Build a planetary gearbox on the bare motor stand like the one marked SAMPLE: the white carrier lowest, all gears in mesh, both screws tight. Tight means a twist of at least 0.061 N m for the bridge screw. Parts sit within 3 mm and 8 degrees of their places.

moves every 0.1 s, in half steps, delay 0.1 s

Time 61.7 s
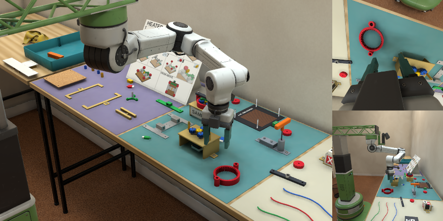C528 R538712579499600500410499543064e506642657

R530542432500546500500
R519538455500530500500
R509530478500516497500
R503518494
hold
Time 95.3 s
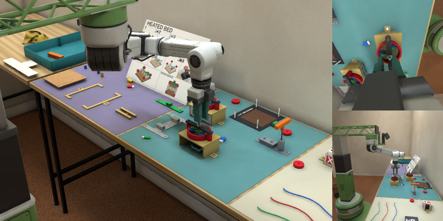C528 R526704613500600500436500423026e468653672

R554498509500414500500e538484494
R557502509500410500500e539486493
R557506509500410500500e536506487
R557508509500410500500e533520484
R556510510501410499500e533520482
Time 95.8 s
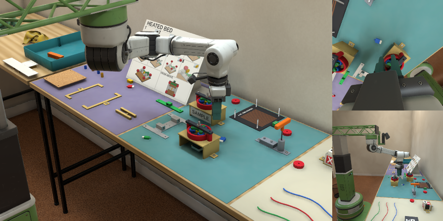C528 R540704615499600500509500400020e478653669

R556512510501410499500
R557512509500410500500
R557514509500410500500
R557514509501410499500e532518477
R554516509501410499500e532516477
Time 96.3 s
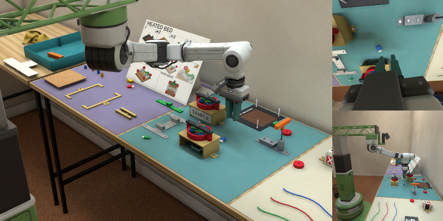C528 R556707618499600500579501439020e487659664

R556518510501410499500e532520475
R557520509500410500500e533520473
R557522509501410499500e531518472
R557524509501410499500e533518470
R554528509500412497500e531518469
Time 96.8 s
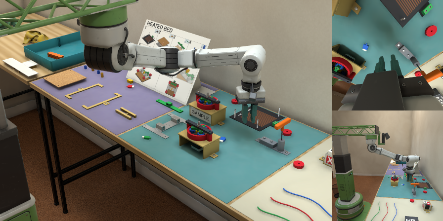C528 R570713621499600500599501517020e496664657

R550530508500420497500e528518469
R536530506501440499500e520516475
R521526503500464500500
R510516501500484500500
R504504501
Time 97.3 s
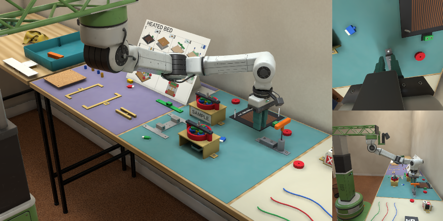C528 R580720623499600500575501566020e502668650

hold
hold
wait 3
R509510490
R519522479
R519530477
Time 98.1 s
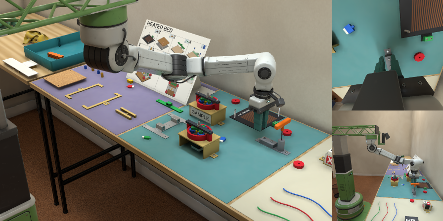C528 R581721622500600500575500566020e503669649

R513530482
R507528493
R503522497
R500512500
hold
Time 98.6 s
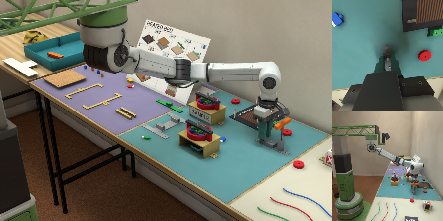C528 R584728619499600500575500566020e506671645

R500500500
R500500500500498500480
hold
hold
hold
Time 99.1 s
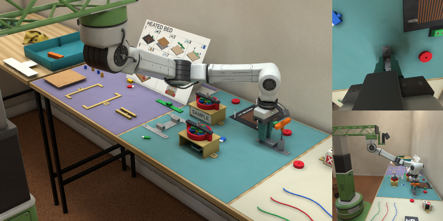C528 R584729619500600500574500567017e506672645

hold
hold
hold
hold
R500482500
R496466499e500484511
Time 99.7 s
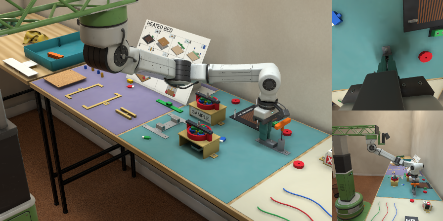C528 R584729619499600500574500567007e506672645

R481458494500502500500e491484519
R464456489500506500500
R440454483500508500500
R421452476500508500500
R411454473500508500500e452508532
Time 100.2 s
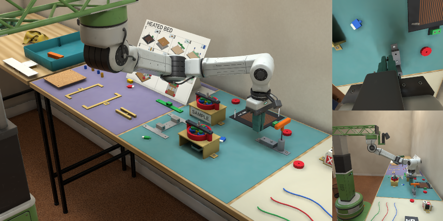C528 R573716615501600500578499563007e499670651

R408456473499510501500e456490536
R407458474500510503500e459472541
R405462473500510503500e462460544
R404466471499510501500e464452543
R404472471499510501500e463460537
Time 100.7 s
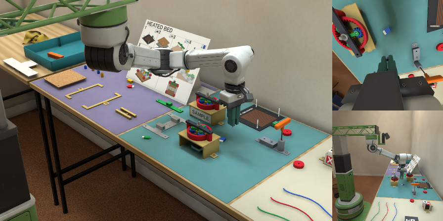C528 R548706608501600500583499556007e488663661

R410482474499510501500e464480524
R425494478499508501500e469500513
R453508486499506501500e478510504
R477518492e487512499
R493514496
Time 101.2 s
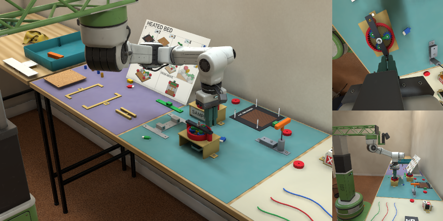C528 R533705603500600500586500550007e481662665

hold
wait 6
R500502500
R500504500
R500506500
R500508500
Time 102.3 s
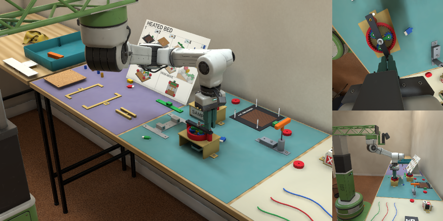C528 R532707602500600500586500550007e480663665

R500510500
R500510500
R500510500
hold
R500502500
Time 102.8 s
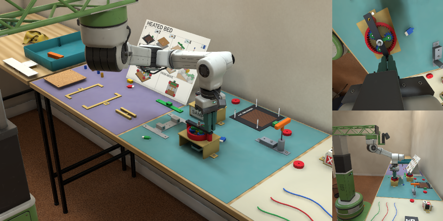C528 R532709602500600500586500550007e479665664

hold
hold
R500502500500546500500
R500502500500592500500e508464512
R500502500500612500500
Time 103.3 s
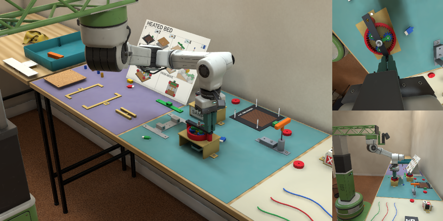C528 R532709602500600500592500540007e479664665

R500502500501614499500e510456512
R500502500501614499500
R500502500501614501500e513458509
R500502500501614501500
R500502500500616500500e510460507
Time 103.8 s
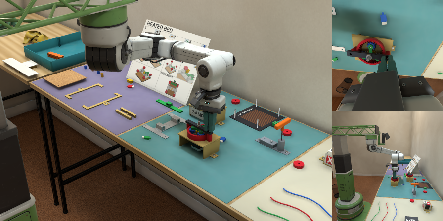C528 R532709602500600500576500435007e483651668

R500502500500616500500
R500502500500614500500e510464504
R500502500500614500500
R500502500501614499500e511464502
R500502500501614499500
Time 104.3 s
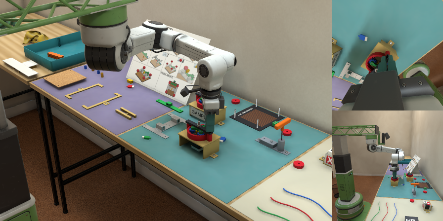C528 R532709602500600500482500402007e485641670

R500502500500614500500
R500502500500614500500e508472500
R500502500500614500500
R500502500501614499500
R500502500501614499500e508470500
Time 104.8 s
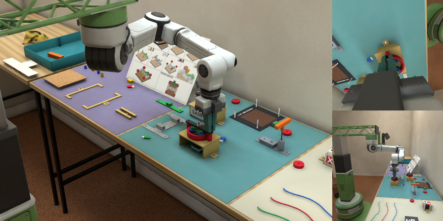C528 R532709602500600500406500465007e487634670

R500502500500616500500
R500502500500616500500
R500502500500614500500e507478498
R500502500500614500500
R500502500500614500500
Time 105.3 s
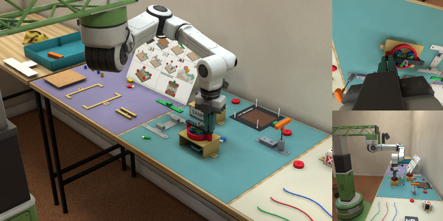C528 R532709602500600500416500555007e489629669

R500502500501614499500e510480495
R500502500500614500500
R500502500500614500500
R500502500500614500500e506482497
R500502500500606500510
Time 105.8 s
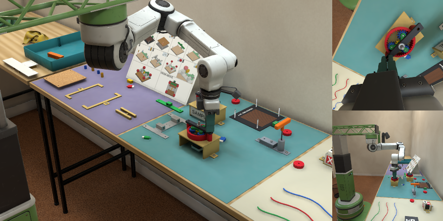C528 R532709602500600500504500600007e490624668

R500502500500568500506
hold
hold
hold
hold
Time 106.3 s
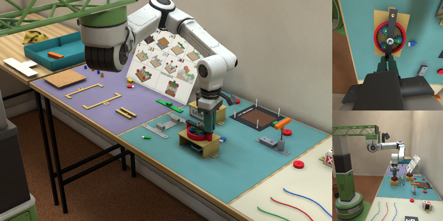C528 R532710603500600500552500585013e491622668

hold
hold
R499500499500456500500e499502501
R499500499500410500500
R500500500500390500500
R500498500500390500500e494514503
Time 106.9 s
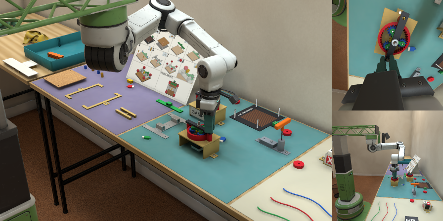C528 R532710602500600500523500597013e491623668

R500498500500390500500
R500500500500388500500
R500500500500388500500e494516503
R500500500500390500500
R500498500501390501500
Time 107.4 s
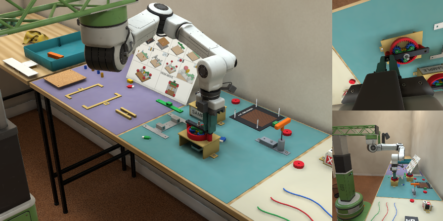C528 R532710602500600500423500564013e489629669

R500500500501388501500
R500500500500388500500e494520500
R500500500501390499500
R499500499500390500500
R499500499500388500500e493524502
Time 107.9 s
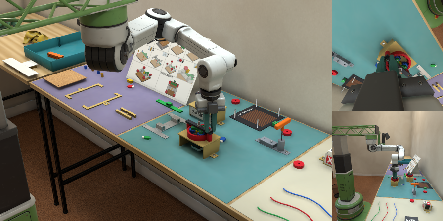C528 R532710603500600500402500479013e487633670

R500498500500388500500
R500498500500390500500
R500500500500390500500
R500500500500388500500e494524497
R500500500500388500500
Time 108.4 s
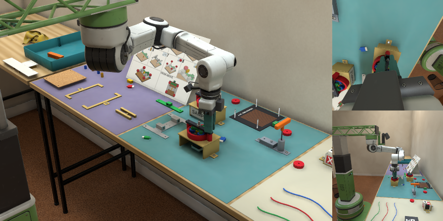C528 R532710603500600500466500406013e485641670

R500500500500390500500
R499500499500390500500
R500500500500388500500e493534493
R500498500500388500500
R500500500500390500500e493532493
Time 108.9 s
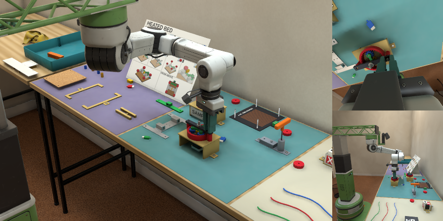C528 R532710603500600500570500429013e482652668

R500500500500390500500
R500500500500388500500e493536490
R499500499500388500500
R499500499500396500500
R500498500500434500500e495522493
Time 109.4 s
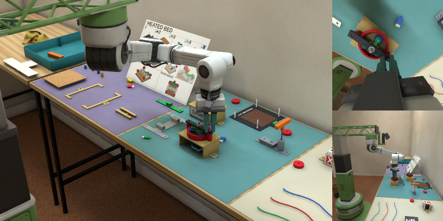C528 R532710603500600500599500512013e480660666

hold
hold
R500500497500500500487
hold
R500500500
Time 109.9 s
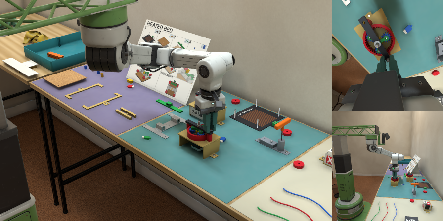C528 R532710602500600500592500540013e480662665

hold
hold
hold
hold
hold
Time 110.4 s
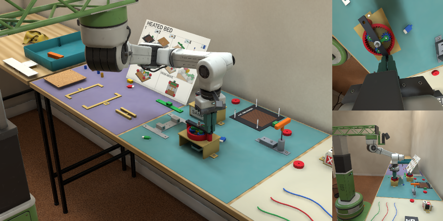C528 R532710602500600500592500540007e480662665

R500500500500546500500
R500500500500590500500e507464510
R500500500500610500500
R500500500500610500500
R500500500500610500500e512462508
